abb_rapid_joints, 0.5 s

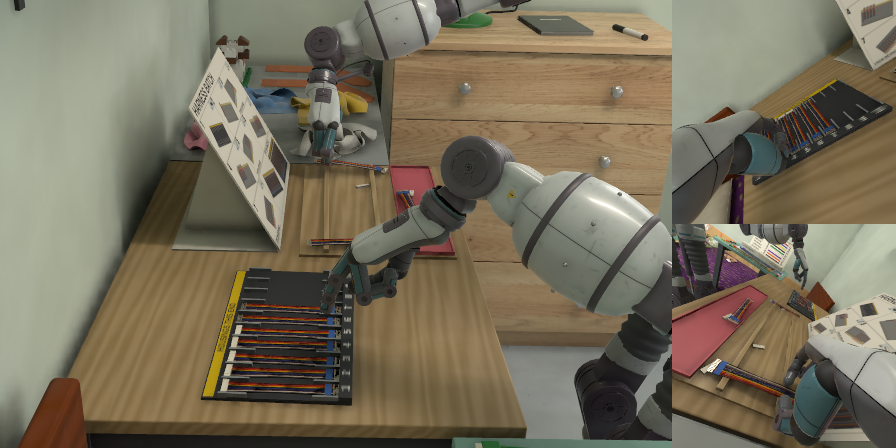R joints 52 63 -59 69 118 -68 -97, 596 -507 26, 0 5 -100, 11 99 5, 7, tips 24 38 133, 26 76 135, 9 54 80. L joints 11 33 -22 127 9 -81 36, 513 198 77, -2 1 -100, -100 -2 2, 0, tips 44 -96 117, 40 -136 150, 7 -50 81. Torso joints 542. Base. Camera 594 1237 697, -1 -91 -42, -100 0 3
T_ROB_R: MoveAbsJ [52.1,62.7,-58.8,69.3,118.2,-67.7,-97.2], vmax, fine, tool0;
T_ROB_R: g_MoveTo 7.1;
T_ROB_R: Set_thumb [23.8,37.6,133.2];
T_ROB_R: Set_index [26.4,76.5,135.3];
T_ROB_R: Set_middle [8.9,53.7,80.3];
T_ROB_L: MoveAbsJ [11.4,32.6,-21.5,127.1,9.1,-80.7,36.4], vmax, fine, tool0;
T_ROB_L: g_MoveTo 0.0;
T_ROB_L: Set_thumb [43.9,-95.9,116.9];
T_ROB_L: Set_index [39.7,-135.6,149.9];
T_ROB_L: Set_middle [7.2,-49.7,80.5];
Set_torso [541.9];
Set_base [0.0,0.0,0.0];

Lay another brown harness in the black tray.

T_ROB_R: MoveAbsJ [54.8,65.5,-59.7,80.1,116.4,-65.6,-87.3], vmax, fine, tool0;
T_ROB_R: g_MoveTo 0.0;
T_ROB_R: Set_thumb [24.9,50.5,127.6];
T_ROB_R: Set_index [28.5,65.1,129.4];
T_ROB_R: Set_middle [8.9,55.7,78.6];
T_ROB_L: MoveAbsJ [11.3,32.6,-21.6,126.9,9.1,-80.6,36.4], vmax, fine, tool0;
T_ROB_L: Set_thumb [43.8,-96.0,116.8];
T_ROB_L: Set_index [39.0,-135.1,150.0];
T_ROB_L: Set_middle [7.3,-49.8,80.4];
Set_torso [542.9];
Set_base [0.0,-0.1,0.0];
